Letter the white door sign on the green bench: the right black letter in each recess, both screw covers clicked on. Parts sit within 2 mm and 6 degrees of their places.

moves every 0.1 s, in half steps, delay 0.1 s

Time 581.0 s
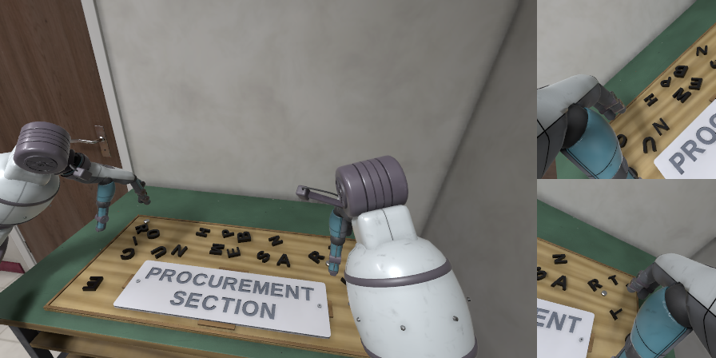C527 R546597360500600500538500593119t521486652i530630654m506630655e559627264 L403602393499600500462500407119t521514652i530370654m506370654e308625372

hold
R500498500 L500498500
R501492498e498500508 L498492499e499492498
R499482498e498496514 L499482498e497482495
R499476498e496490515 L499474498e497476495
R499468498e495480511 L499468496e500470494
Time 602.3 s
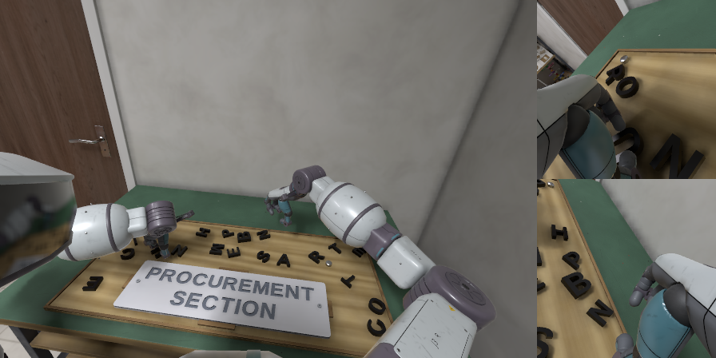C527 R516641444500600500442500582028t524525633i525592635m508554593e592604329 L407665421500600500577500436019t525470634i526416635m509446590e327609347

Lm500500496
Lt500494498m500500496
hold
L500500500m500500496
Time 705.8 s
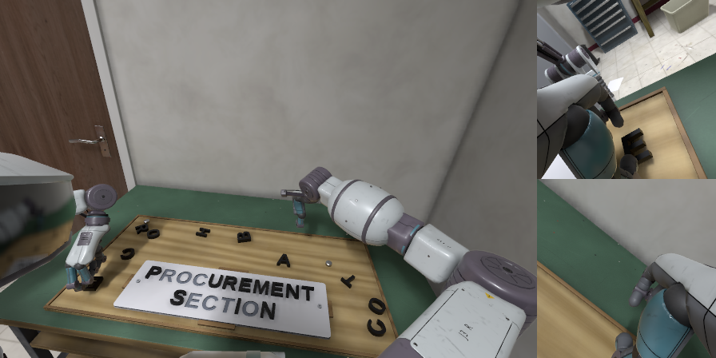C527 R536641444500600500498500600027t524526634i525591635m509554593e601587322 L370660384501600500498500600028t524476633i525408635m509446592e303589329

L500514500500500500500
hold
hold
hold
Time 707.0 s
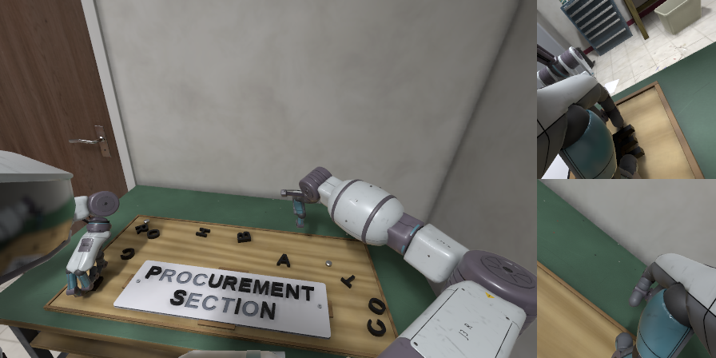C527 R536641444500600500498500600027t524526634i525591635m509554593e601587322 L370666384500600500498500600028t524476633i525408635m509446592e304591329

hold
Lt500496500i500503500
Lt500495500i501504500
Li501505500
Lt500497500i501505500
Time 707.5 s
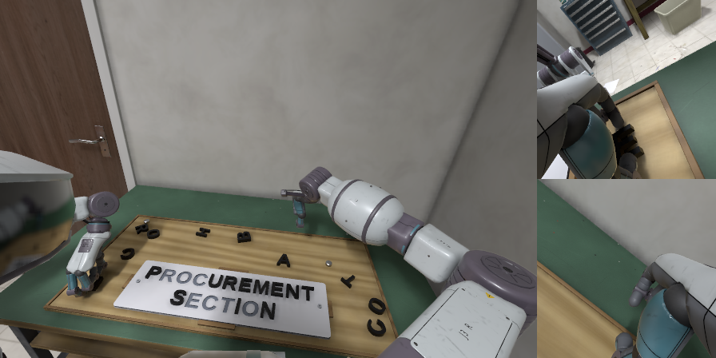C527 R536641444500600500498500600027t524526634i525591635m509554593e601587322 L370666384500600500498500600024t524473633i525410635m509446592e304591329

Lt500501500i500501499
Lt500498499i500503498m500500498
Lt500496499i500505498m500501496
Lt501495499
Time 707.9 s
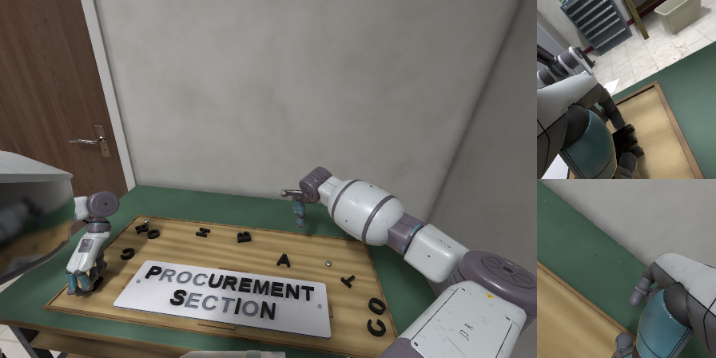C527 R536641444500600500498500600027t524526634i525591635m509554593e601587322 L370666384500600500498500600023t524473633i525412635m509446591e304591329

Lt501494499i501506499m500500496
Lm500500496
Lt500494498m500500496
Li501506498m500500496
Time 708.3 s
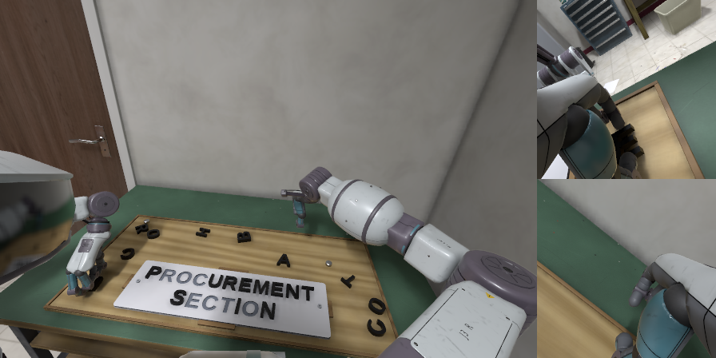C527 R536641444500600500498500600027t524526634i525591635m509554593e601587322 L370666384500600500498500600023t524472634i525412635m509446587e304591329

hold
L500494500m500500496
L500480500
L506470500500494500500
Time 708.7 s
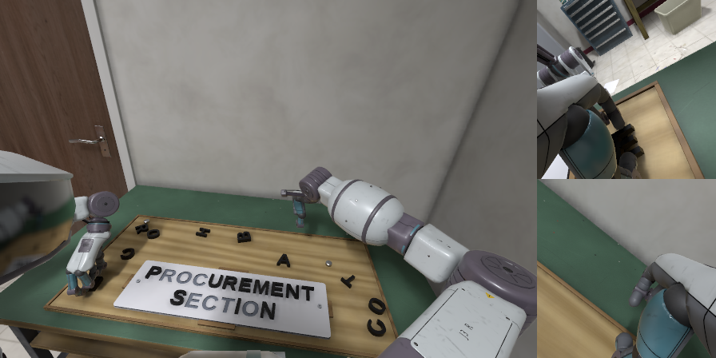C527 R536641444500600500498500600027t524526634i525591635m509554593e601587322 L370665384500600500498500600023t524472634i525412635m509446581e303591329

L517468499500482500500m500498498
L533474495500464500500
L552482492500444500500e492496491
L567490491500430500500e489498486
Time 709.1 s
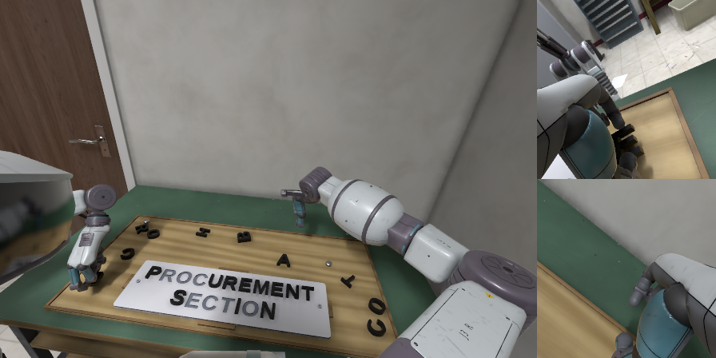C527 R536641444500600500498500600027t524526634i525591635m509554593e601587322 L375659383500600500479500598024t524472634i525412636m509445579e302590328

L574492490500424500500e485502479
L574492488501422498500e479502471
L574494488501420496500e476502468
L574494488501420496500e475502466
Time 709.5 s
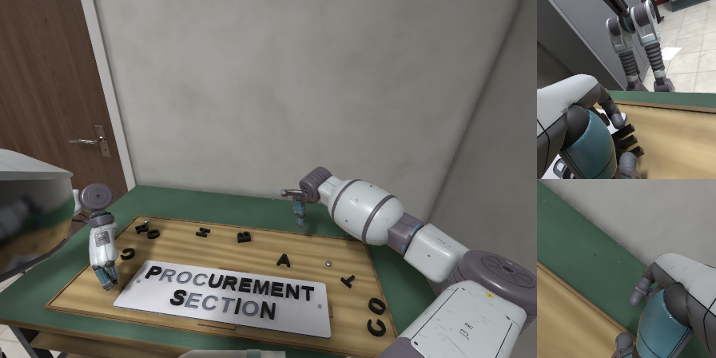C527 R536641444500600500498500600027t524526634i525591635m509554593e601587322 L388657381498600500437499577024t524472634i525412636m509444579e300590325

L574494488501420496500e477500466
L576496489501420496500e478496467
L574498488501420496500e483494472
L570498487501426496500e489492482
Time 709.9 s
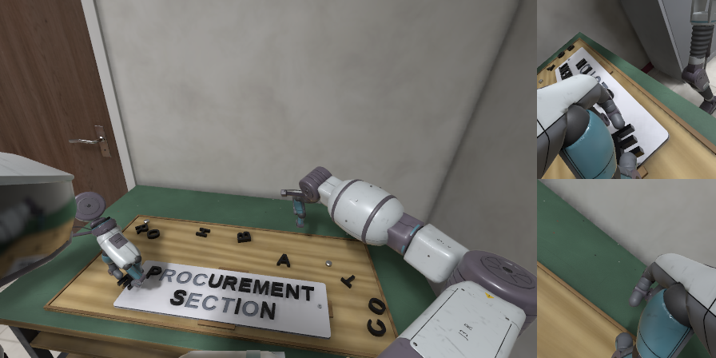C527 R536641444500600500498500600027t524526634i525591635m509554593e601587322 L406656379498600499403499523024t524472634i525412636m509444579e295589318

L564500489503434497500
L559502490503440497500
L557500492503442497500
L555502489501444498500e510538507
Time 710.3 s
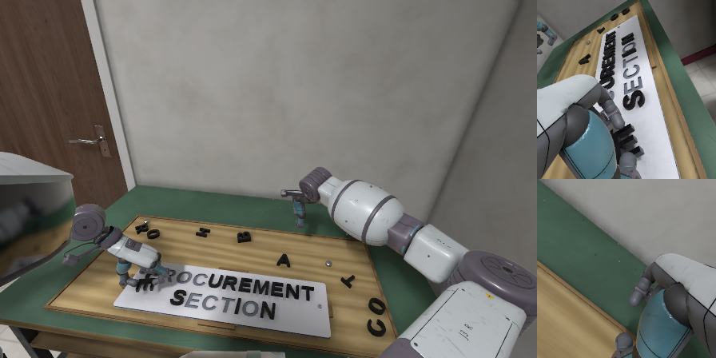C527 R536641444500600500498500600027t524526634i525591635m509554593e601587322 L419656377499600499403499476024t524472634i525412636m509444579e295588319

L555504489501444498500e519556514
L557506490502440499500e530556525
L560504493504438501500
L565504490502434501500
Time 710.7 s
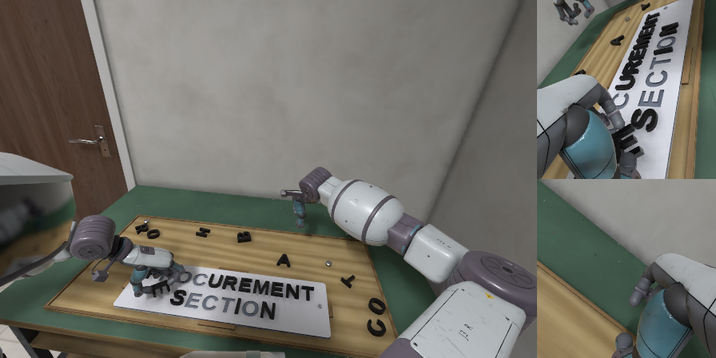C527 R536641444501600500498500600027t524526634i525591635m509554593e601587322 L429657375500600498418499442024t524472634i525412636m509444579e299597322

L572508488502426501500
L574506490504424501500e603570582
L571506492504430501500e615564584
L557506492502444501500e605552568
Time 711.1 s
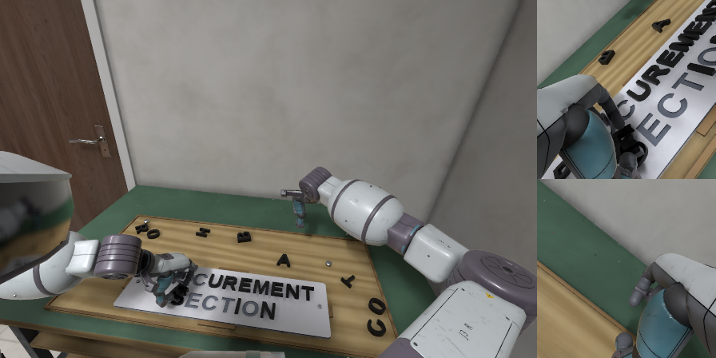C527 R536641444501600500498500600027t524526634i525591635m509554593e601587322 L443658373501600499457499410024t524472634i525412636m509444579e315610336

L540510493501460502500e580540546
L522510496501476502500
L509516496
L501518498
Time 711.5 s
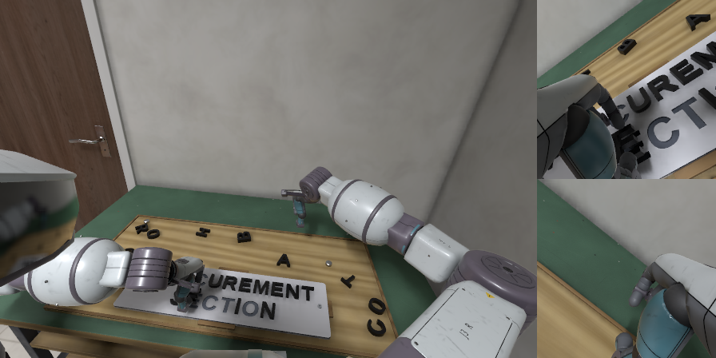C527 R536641444500600500498500600027t524526634i525591635m509554593e601587322 L452660372501600499487500401024t524472634i525412636m509444579e332618346

hold
hold
hold
L501500498502500501500
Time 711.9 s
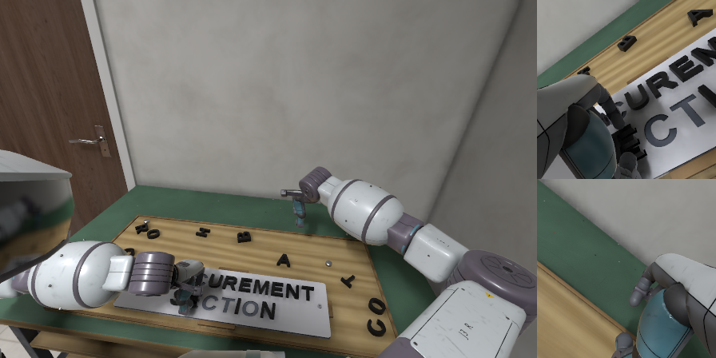C527 R536641444500600500498500600027t524526634i525591635m509554593e601587322 L452662371500600500488500401024t524472634i525412636m509444579e332619345

L501502498
L502506499502500501500
L502508501
L500512500
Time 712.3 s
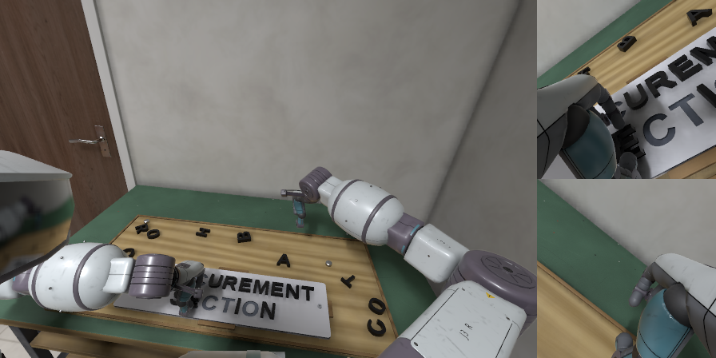C527 R536641444500600500498500600027t524526634i525591635m509554593e601587322 L452663371500600501488501401024t524472634i525412636m509444579e333620345

L498514499
L500510500
hold
L500504500
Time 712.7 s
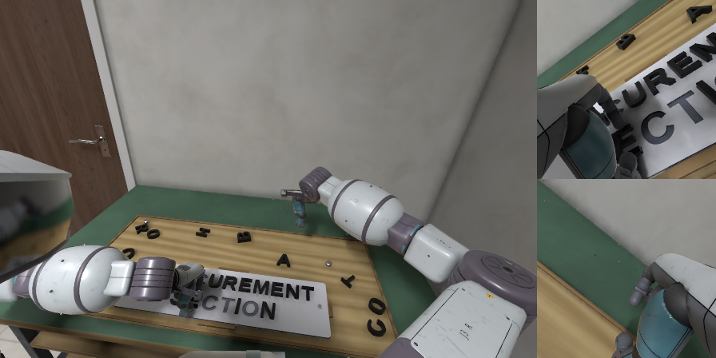C527 R536641444500600500498500600027t524526634i525591635m509554593e601587322 L452664371500600501488501401024t524472633i525412635m509444579e333621345

hold
Lt501495499i501505499
L500502500t500498500i500502500
L500500500t500501500i500499500
hold
L500496500t500502500i500498500
L500486500t500502500
L499476502500502500500t500503500i499496500m500501504
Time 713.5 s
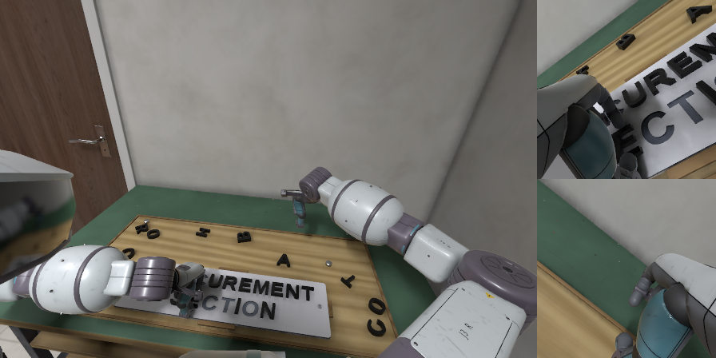C527 R536641444500600500498500600027t524526634i525591635m509554593e601587322 L452664371500600501488501401026t524474633i525411635m509444579e333621345

L490474507500510500500m500500507e477472500
L477478516500524500500m500500507
L454484528500544500500m500500508
L437488538498562499500m500500506
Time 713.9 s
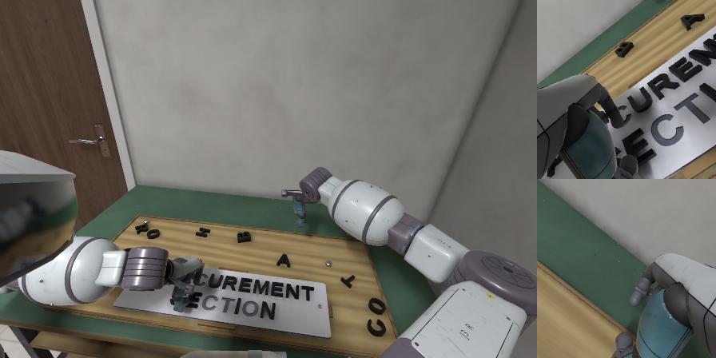C527 R536641444500600500498500600027t524526634i525591635m509554593e601587322 L449659373500600501476501403030t524476633i524407635m509445586e328616344

L427492543499570498500m500501505e389426424
L427492543499572498500
L431492542499568498500m500500502e429430444
L440492541499562498500e450422465
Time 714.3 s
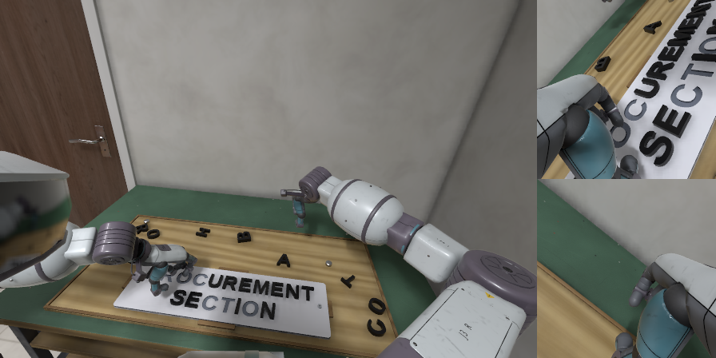C527 R535641444500600500498500600027t524526634i525591635m509554593e601587322 L433657383499600500428500431029t524476633i524407635m509446592e305598328

L443494538499558498500e468414482
L446494536499554498500e480430490
L446498536499552498500e490464493
L446498536498552499500
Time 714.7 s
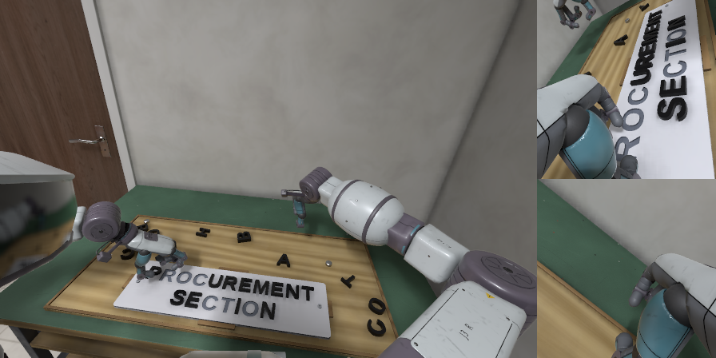C527 R536641444500600500498500600027t524526634i525591635m509554593e601587322 L422656390500600501406500465030t524476633i524407635m509445593e300585326

L444500536498554499500
L444502536498558499500
L439504538499564502500
L433504543499572502500e532514539
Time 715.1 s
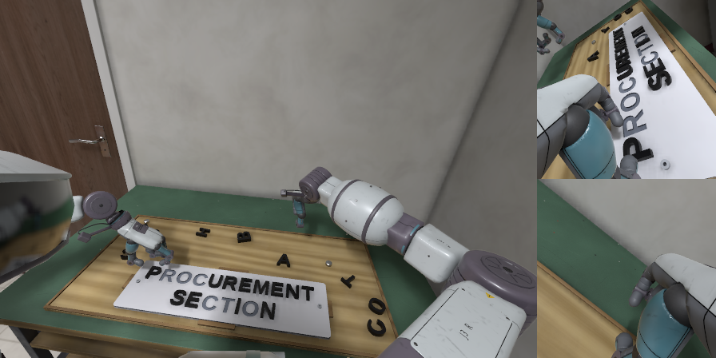C527 R536641444501600500498500600027t524526634i525591635m509554593e601587322 L409656398501600501400500507030t524476633i524407635m509445593e302588328

L429504544498576501500e540508547
L428506546498576501500e547506553
L426510545499576504500e552502557
L426512545499576504500e556500558
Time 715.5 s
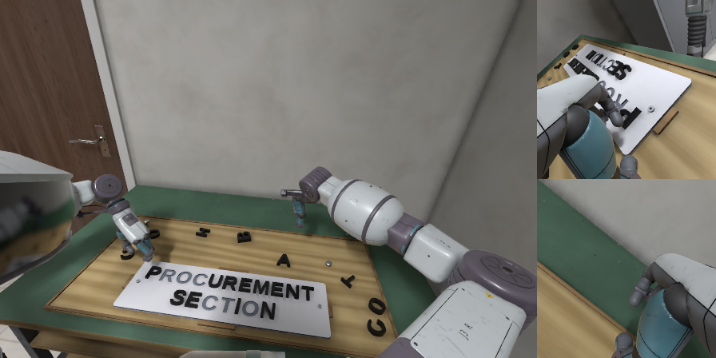C527 R536641444501600500498500600027t524526634i525591635m509554593e601587322 L394657407502600501418501558030t524476633i524407635m509445593e310589337

L431508542499572504500e557496554
L439508538499566504500e553494547
L452510530500550506500
L468516518500534506500
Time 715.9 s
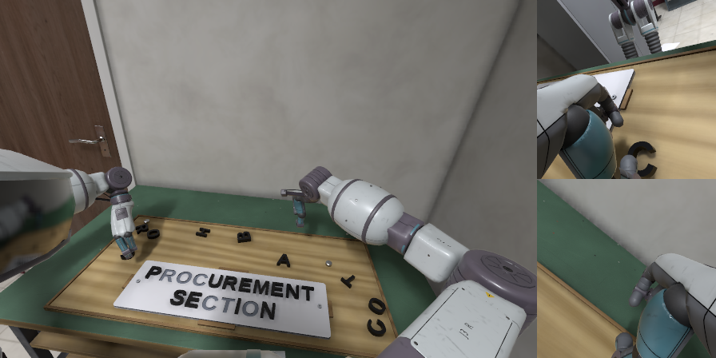C527 R536641444501600500498500600027t524526634i525591635m509554593e601587322 L382659416502600500453501588030t524476633i524407635m509445593e320589346

L483518510501518504500
L493520502
L498516499
hold
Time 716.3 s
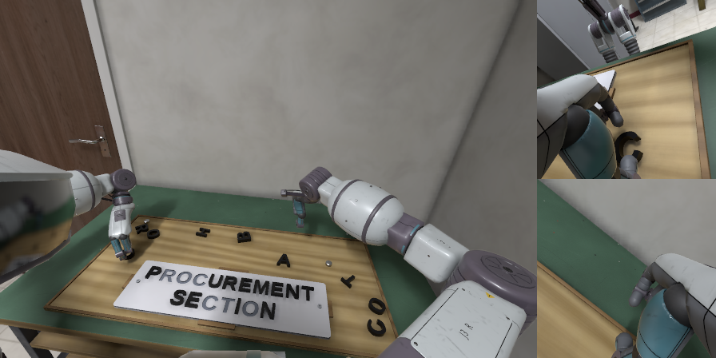C527 R536641444500600500498500600027t524526634i525591635m509554593e601587322 L379663417501600500460500592030t524476633i524407635m509445593e322590347

hold
hold
L502504501
L504506499500502500500
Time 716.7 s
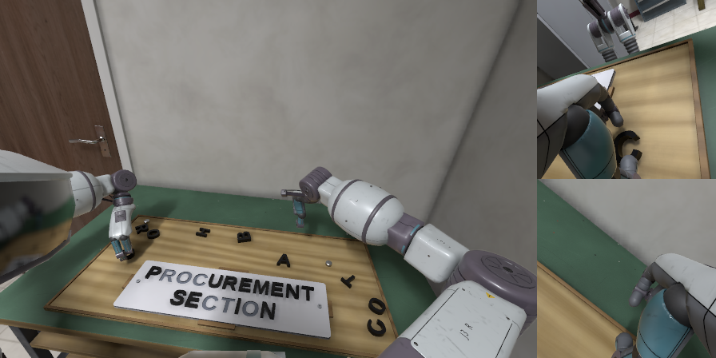C527 R536641444500600500498500600027t524526634i525591635m509554593e601587322 L379663417500600500460500591030t524476633i524407635m509445593e322590348

L504510499
L502512501
L500510500
L500508500
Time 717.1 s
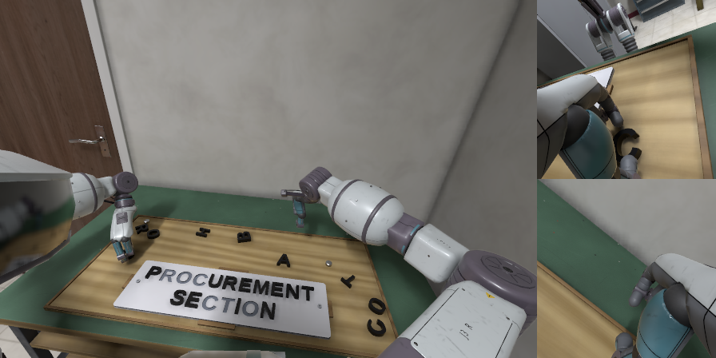C527 R536641444500600500498500600027t524526634i525591635m509554593e601587322 L380665417500600500460500592030t524476633i524407635m509445593e323591348

hold
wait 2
Lt500499500i500502500
Lt500495500i501505500
hold
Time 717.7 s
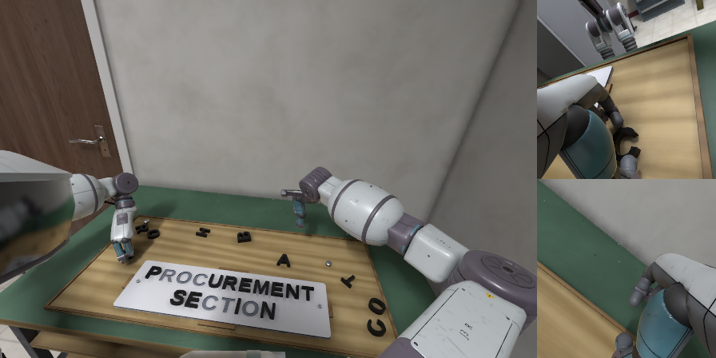C527 R536641444500600500498500600027t524526634i525591635m509554593e601587322 L380666417500600500460500592029t524476633i524408635m509445593e323592348

Lt500496500i501505500
Lt500501500i500501500
Lt500499499i500503499m500500499
Lt500496498i500505498m500501496
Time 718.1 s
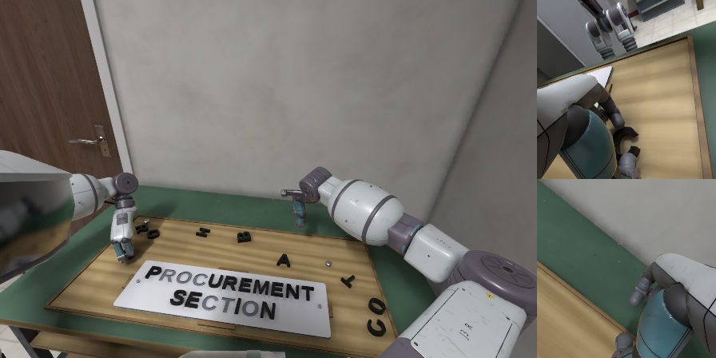C527 R536641444500600500498500600027t524526634i525591635m509554593e601587322 L380666417500600500460500592025t524474634i525412636m509445593e323592348

Lt501494498i501505498
Lm500500496
Li501507498m500500496
Lt500494499m500500496
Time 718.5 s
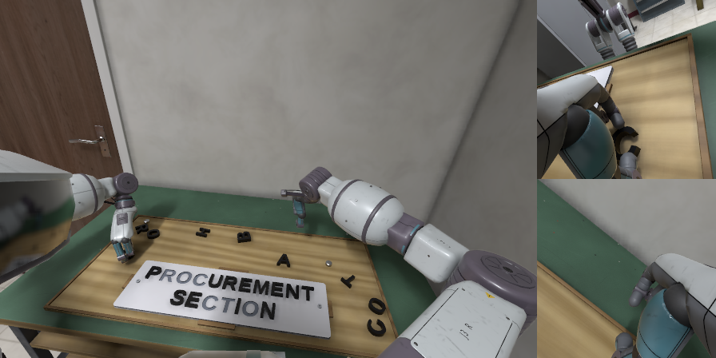C527 R536641444500600500498500600027t524526634i525591635m509554593e601587322 L380666417500600500460500592024t525473633i525411635m509446587e323592348

Lm500500496
hold
L500498500m500500496
L500488500
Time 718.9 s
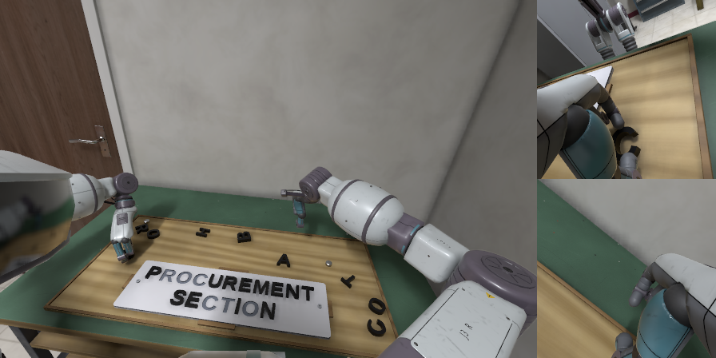C527 R536641444500600500498500600027t524526634i525591635m509554593e601587322 L380665417500600500460500592024t525473634i525412635m509446583e323592348

L502476499500498500500t500494498m500500496
L512468495500488500500e490482497
L525468486500476500500m500499498
L545476476500458500500
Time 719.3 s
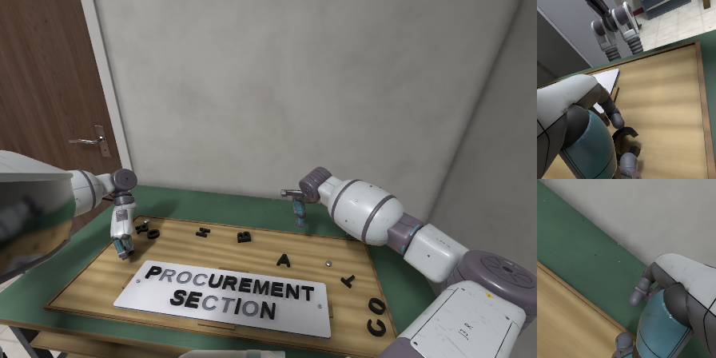C527 R536641444500600500498500600027t524526634i525591635m509554593e601587322 L383660416500600501453499588024t525473634i525412635m509445579e320589347

L563486464498440499500
L572492459499428498500e452504457
L576492460501426498500e449496452
L577492458501424498500e452496451
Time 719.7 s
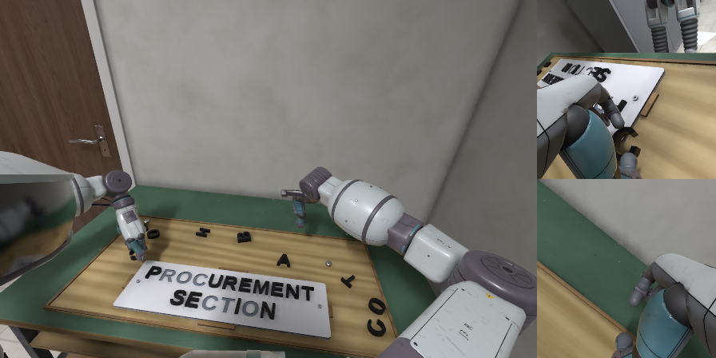C527 R536641444500600500498500600027t524526634i525591635m509554593e601587322 L395658409499600500421499562025t525473634i525412635m509445579e314590341

L579492457501424496500e454496451
L577494456501424496500e459492455
L577496458501426496500e466484465
L569494464501432496500e476470476
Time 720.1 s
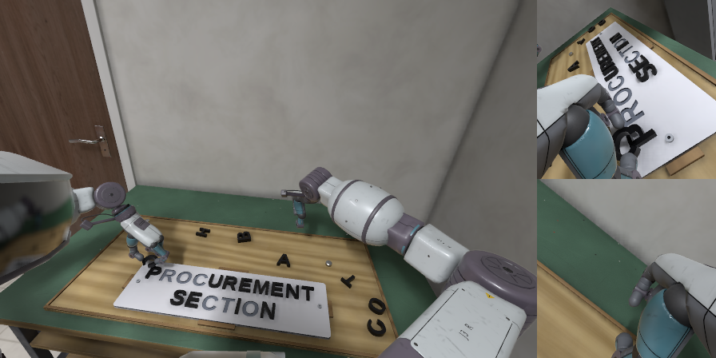C527 R536641444500600500498500600027t524526634i525591635m509554593e601587322 L413656399498600499400498505025t525473634i525412635m509445579e304586331

L564498465501440496500e485470487
L559496469503446497500e493476494
L557500469503450497500e501476504
L553500470501452496500e507480510
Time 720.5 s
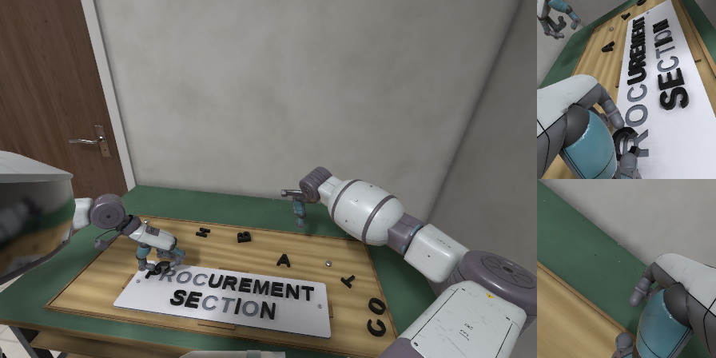C527 R536641444500600500498500600027t524526634i525591635m509554593e601587322 L425656392499600499406499465025t525473634i525412635m509445579e303580331

L552502471501452498500
L552500471501450498500
L555504470500448500500
L560504467502446501500
